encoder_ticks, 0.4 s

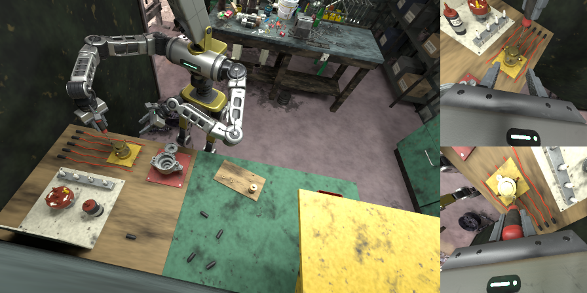R joints 102 32 -98 71 -80 92 -45, 545 -199 237, 1 0 -100, 99 -11 1, 29. L joints 64 26 -71 120 -141 66 42, 443 -59 217, 53 -58 -61, -74 -67 0, 56. Torso joints 476. Base. Camera 835 490 996, -52 -19 -83, -47 88 9
3210,2414,934,2861,1137,3090,1537,29,2779,2349,1241,3417,448,2803,2524,56,476,0,0,2048

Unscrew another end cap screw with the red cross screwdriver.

3196,2413,950,2852,1127,3100,951,19,2778,2349,1241,3415,448,2801,2523,56,476,0,0,2048
